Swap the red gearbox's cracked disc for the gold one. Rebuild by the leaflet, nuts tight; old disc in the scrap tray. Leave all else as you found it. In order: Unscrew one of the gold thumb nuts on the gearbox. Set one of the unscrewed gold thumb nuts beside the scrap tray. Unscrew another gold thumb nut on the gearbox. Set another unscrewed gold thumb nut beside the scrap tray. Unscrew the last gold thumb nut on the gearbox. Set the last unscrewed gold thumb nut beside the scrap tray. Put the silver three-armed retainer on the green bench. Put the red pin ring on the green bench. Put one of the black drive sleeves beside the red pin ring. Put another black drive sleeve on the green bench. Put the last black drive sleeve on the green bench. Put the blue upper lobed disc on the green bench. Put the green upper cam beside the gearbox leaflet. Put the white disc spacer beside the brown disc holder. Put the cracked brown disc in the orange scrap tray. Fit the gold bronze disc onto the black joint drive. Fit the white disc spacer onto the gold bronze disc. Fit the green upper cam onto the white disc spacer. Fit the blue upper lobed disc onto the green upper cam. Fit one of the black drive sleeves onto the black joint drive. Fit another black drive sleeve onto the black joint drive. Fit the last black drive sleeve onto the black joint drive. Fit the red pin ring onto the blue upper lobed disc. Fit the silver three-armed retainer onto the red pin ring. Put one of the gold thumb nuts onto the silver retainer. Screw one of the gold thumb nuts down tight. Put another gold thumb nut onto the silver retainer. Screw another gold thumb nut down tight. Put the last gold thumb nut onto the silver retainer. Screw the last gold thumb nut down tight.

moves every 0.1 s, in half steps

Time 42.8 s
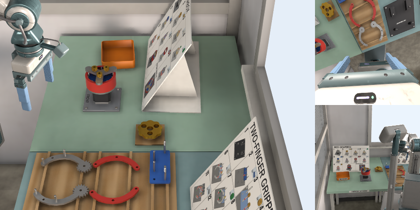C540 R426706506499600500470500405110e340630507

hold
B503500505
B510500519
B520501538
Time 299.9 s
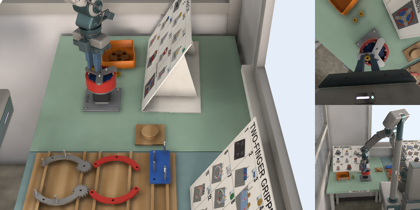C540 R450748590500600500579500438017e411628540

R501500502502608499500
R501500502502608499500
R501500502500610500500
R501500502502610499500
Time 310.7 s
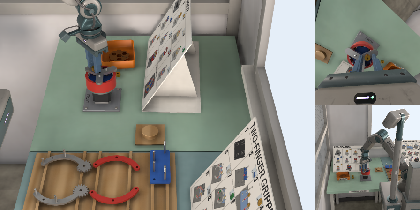C540 R451748590500600500437500578028e389631564

hold
R499498498
R499488498
R500474500500498500500
R504462507500482500500
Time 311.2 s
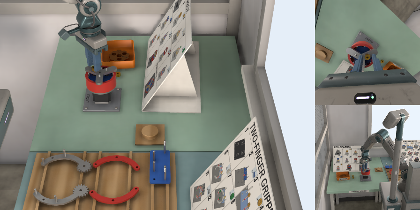C540 R450746590500600500437500577028e388630562

R507458517500462500500
R517470534500434500500
R527486549498410501500
R532504558498400501500
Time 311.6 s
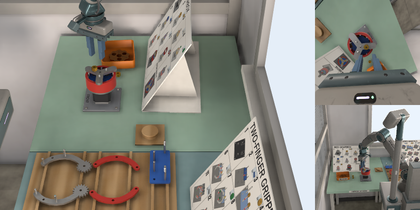C540 R454739597500600500409500541028e391630561

R530516559500398500500
R528524555502398499500
R527530554502398499500
R526538552499398498500
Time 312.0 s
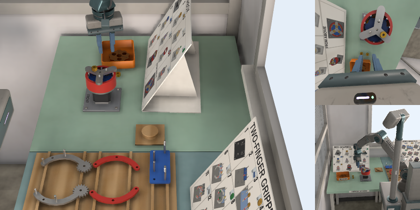C540 R460744610500600500406500467028e401637564

R523544547499396498500
R520550541500396500500
R518554533500398500500
R514560526500400500500
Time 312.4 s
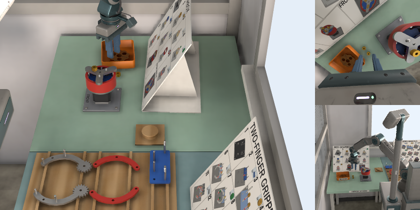C540 R465755619500600499455499411028e412648567

R511560519500408500500
R506550511502440499500
R502536504502474499500
R498518501
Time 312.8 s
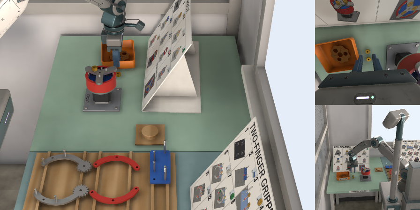C540 R466765621500600500500500400028e418655568

hold
hold
hold
hold
R500510500
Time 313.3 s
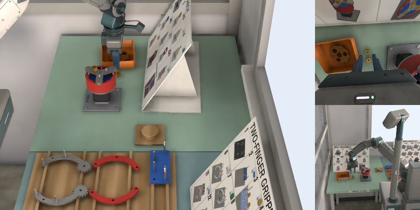C540 R466766621500600500500500400028e418655568

R499522498
R499528498
R502528499
R502528499
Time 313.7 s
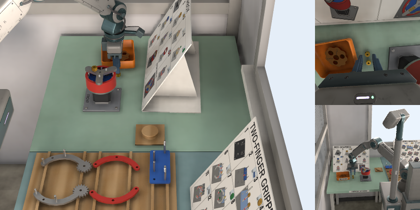C540 R466772621500600500500500400028e419658569

R500528500
R500524500
R500520500
hold
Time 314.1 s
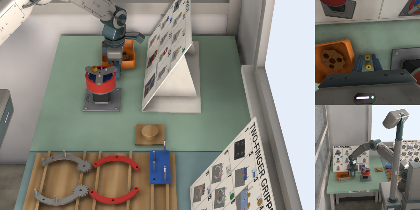C540 R466777621500600500500500400028e420662570

R500504500
hold
R500500500500500500482
hold
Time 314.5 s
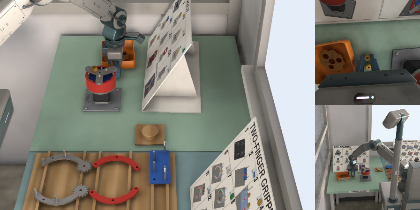C540 R466777621500600500500500400017e420662571

hold
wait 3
R499486498500494500500
R499472498500484500500
R499460498500452500500
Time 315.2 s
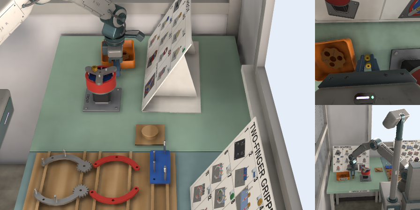C540 R466774621500600500505500400017e420660570

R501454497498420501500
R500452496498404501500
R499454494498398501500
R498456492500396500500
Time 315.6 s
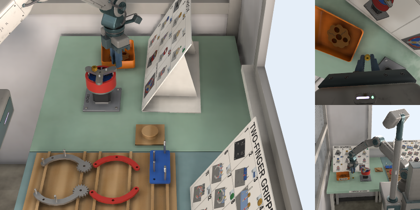C540 R466765621500600500566500425017e423655563

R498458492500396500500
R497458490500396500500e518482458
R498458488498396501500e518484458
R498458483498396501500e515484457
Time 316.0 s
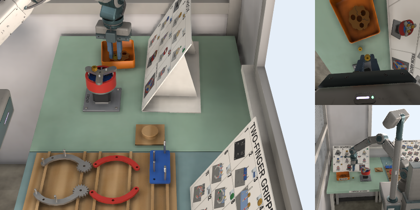C540 R465755618500600500600500492018e426651554

R497460481500396500500e514484458
R496462480500396500500e513482457
R495464475500396500500e513484457
R495468473500396500500e512486455
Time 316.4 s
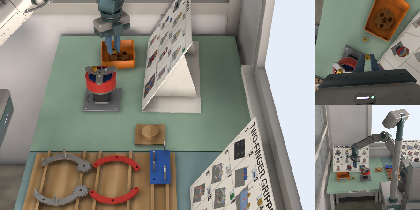C540 R465747614500600500576500564017e429647545

R493470470500396500500e513488452
R493470467500396500500
R493476463498396501500
R492482461498396501500
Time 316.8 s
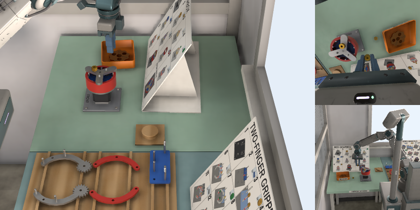C540 R463741607500600500509500600017e432644534

R491486459500396500500
R490492457500396500500
R492498456498396501500
R492504456498398501500
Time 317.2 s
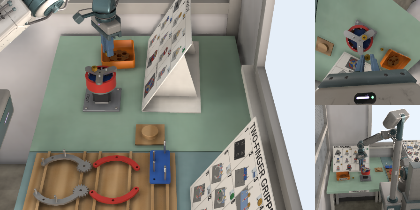C540 R461739598500600500437500578017e434644523

R493508458500406500500
R493514467500438500500
R495518478
R497514490498496501500
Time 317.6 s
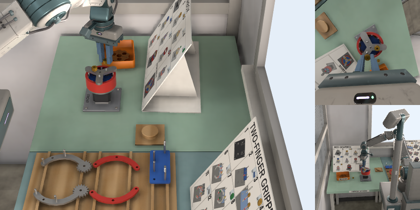C540 R460742591500600500409500541017e436645515

R500506496
R500500500500500500500
R500500500
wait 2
R500502500
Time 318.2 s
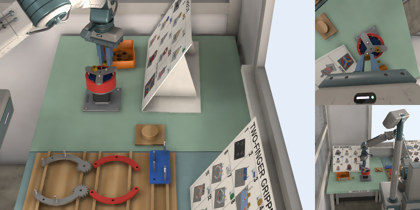C540 R460743591500600499409500541017e437645515

R500506500
R500510500502498499500
R500512500
R499510498
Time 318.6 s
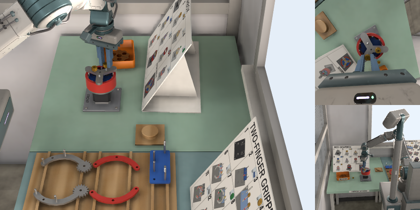C540 R460744591501600500408500540017e437646515

R500510500
R500510500
R502510499
R502508499
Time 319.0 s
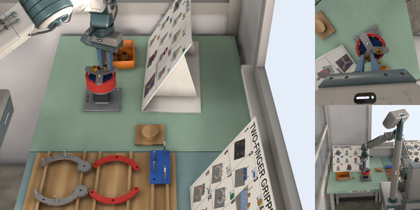C540 R460747591501600500408500540017e438647516

R499504498
hold
hold
R499502498500538500500
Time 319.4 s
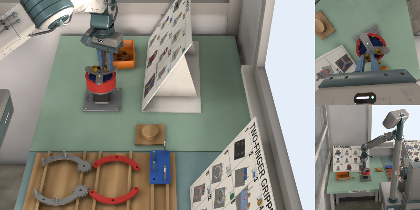C540 R460747591501600500408500540017e438647516

R499502498501576502500e489486513
R499502498500596500500
R499502498500604500500
R497502499501610502500
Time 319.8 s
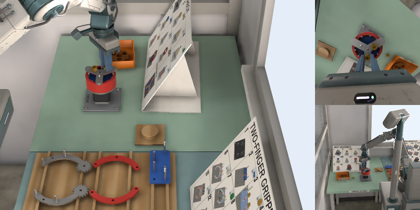C540 R460747591500600500451500587017e434643520

R497502499501612502500
R497502499500610500500
R498502501500610500500
R498502501501610502500
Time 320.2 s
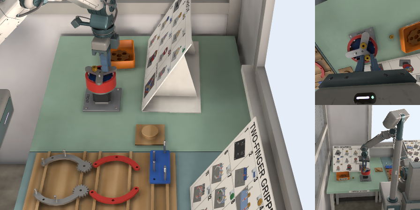C540 R460747590500600500531500595017e428638526

R498502501501610502500
R498502501502610499500
R499502503502610499500
R499502503501610502500
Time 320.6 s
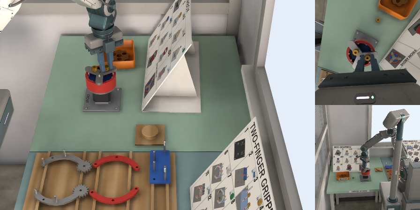C540 R460747590500600500590500543017e423634532

R501502502501610502500
R501502502502610499500
R502502504502610499500
R502502504502610499500
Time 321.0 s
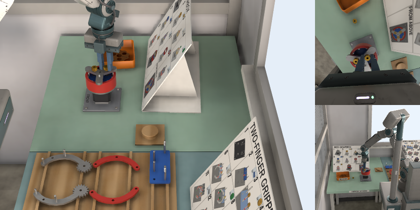C540 R460748590500600500593500463017e417632538

R502502504502610499500
R502502504502610499500
R504502503502610499500
R504502503502608499500
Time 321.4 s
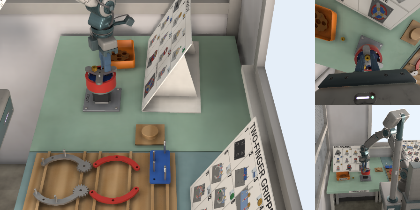C540 R460748590500600499537500407017e412631544

R503502501502608499500
R503502501502610499500
R503502501502610499500
R503502501502610499500
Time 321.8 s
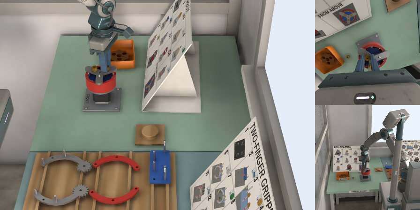C540 R460748590500600499458499409017e407631550

R502502499502610499500
R502502499502610499500
R502502499502610499500
R502502499502610499500
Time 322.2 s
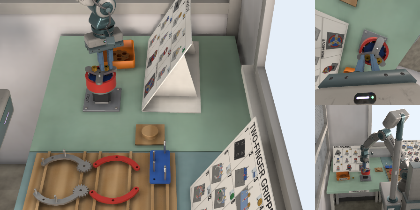C540 R460748591500600500405500469017e403632555

R501502497502610499500
R501502497500608500500
R499502498500608500500
R499502498500602500500
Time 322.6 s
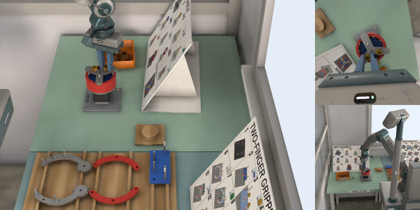C540 R460748591500600500412500547017e398633561

R499502498501586502500
R499502498501552502500
hold
hold
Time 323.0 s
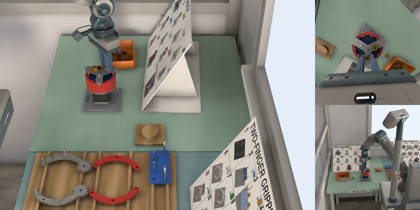C540 R460748590500600501439500579017e395634565

hold
R499502498498500501511
hold
hold
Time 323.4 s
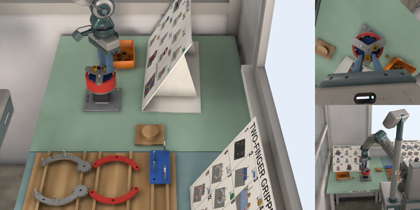C540 R460748590500600500439500579028e395635565

hold
R500500500502480499500
R500500500500444500500
R500500500500416500500
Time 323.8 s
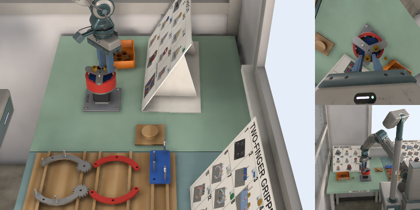C540 R460748590500600500425500566028e396634563

R500500500500400500500
R500498500499392498500
R500498500499390498500
R500500500500392500500
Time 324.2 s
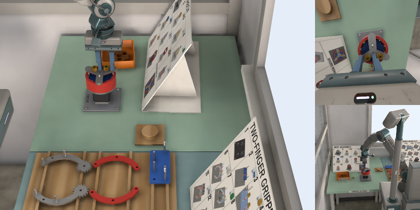C540 R460748590500600500400500495028e401632558

R502500499500392500500
R500498500500390500500
R499498498500390500500
R500500500500390500500
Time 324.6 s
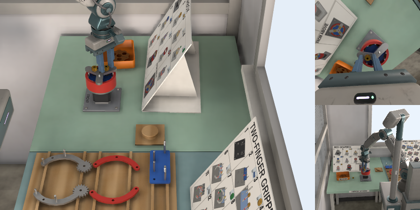C540 R460748590500600500435500424028e406631551

R500500500499392498500
R500500500499392498500
R499500498498390501500
R500500500498390501500
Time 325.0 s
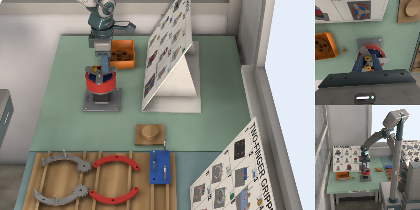C540 R460748590500600500511500401028e411631546

R500500500500392500500
R500498500500392500500
R501500497499390498500
R500500500499390498500
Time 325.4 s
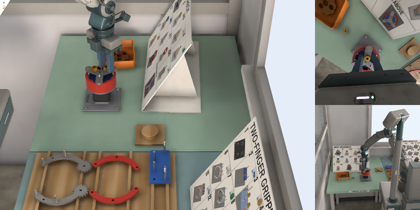C540 R460748590500600500580500440028e416632540

R498500501500390500500
R500498500500390500500
R502500499500392500500
R500500500497392499500
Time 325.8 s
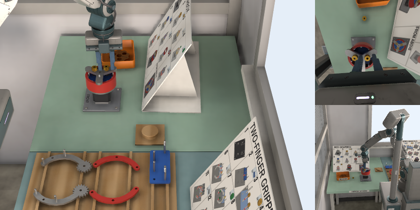C540 R460748591500600500599500517028e421633534

R500500500499390498500
R500500500500390500500e529516466
R499500498500392500500
R500500500500392500500
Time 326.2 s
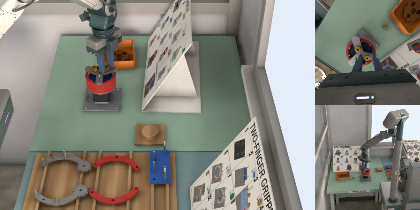C540 R460747591500600500555500583028e427637527

R500500500498390501500
R502500499500390500500
R500500500500390500500
R497500499500390500500
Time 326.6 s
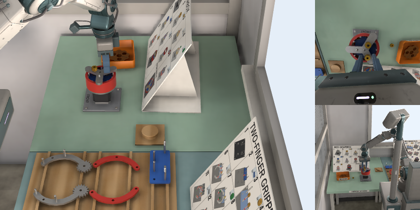C540 R460747591500600500477500597028e433641522

R500500500500392500500
R500500500500396500500
R500500500500404500500
R500500500500430500500
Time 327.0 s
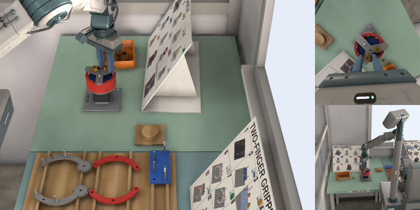C540 R460747591500600500416500554028e438647516

R500500500500466500500
R500500500
hold
hold
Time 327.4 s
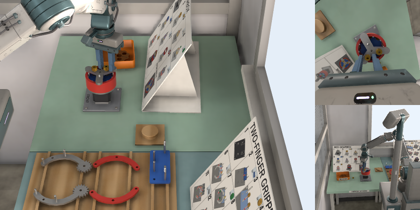C540 R460747591500600500408500540028e439648516

R500500500500500500482
hold
hold
hold
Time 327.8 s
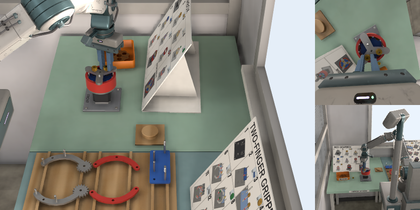C540 R460747591500600500408500540017e439648516

R500500500500520500500
R500500500500556500500
R500500500500584500500
R500500500500600500500e479478520
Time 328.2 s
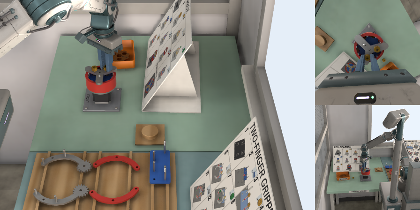C540 R460747591500600500428500570017e436645518

R500500500500608500500
R500500500500610500500
R500500500502610499500
R500500500502610499500
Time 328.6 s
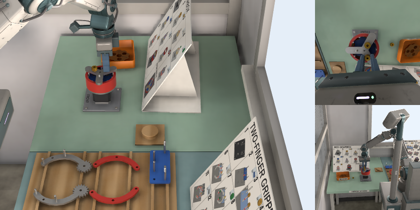C540 R460747591500600500501500600017e431640523

R500500500500610500500
R500500500500608500500
R500500500500608500500
R500500500500610500500
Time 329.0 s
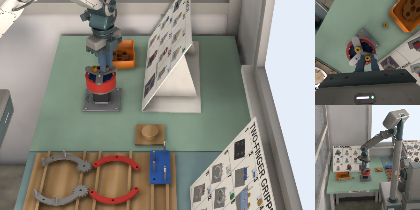C540 R460748590500600500573500568017e425636529

R500500500500610500500
R500500500502610499500
R501500502502610499500
R501500502500608500500
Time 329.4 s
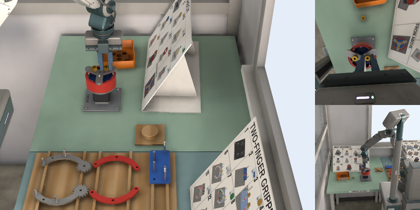C540 R460748590500600500600500493017e419633535

R501500502500608500500
R501500502502610499500
R501500502502610499500
R501500502502610499500
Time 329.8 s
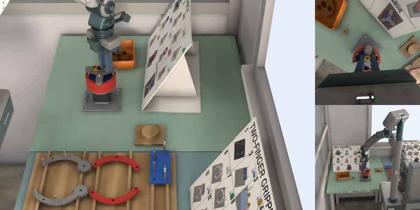C540 R460748590500600500563500422017e414631541

R503500501503608501500
R503500501503608501500
R503500501502610499500
R502500499500610500500
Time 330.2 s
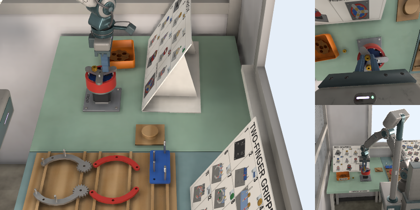C540 R460748590500600500487500401017e409631547

R502500499500610500500
R502500499502610499500
R502500499502610499500
R500500500500608500500
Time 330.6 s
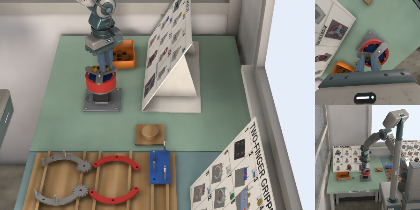C540 R460748590500600500419500442017e404631553

R500500500500608500500
R500500500500610500500
R500500500500610500500
R500502500503610501500
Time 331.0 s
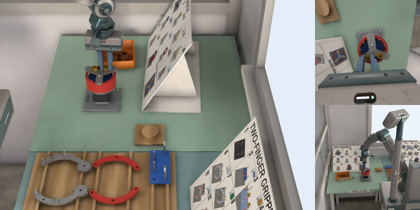C540 R460748590500600500402500519017e399633559

R500502500503604501500
R499502498500596500500
R499502498498570501500
R499502498500534500500
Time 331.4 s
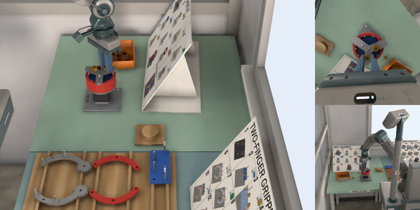C540 R460748590500600500436500576017e395634564

hold
hold
R500500500498498501511
hold
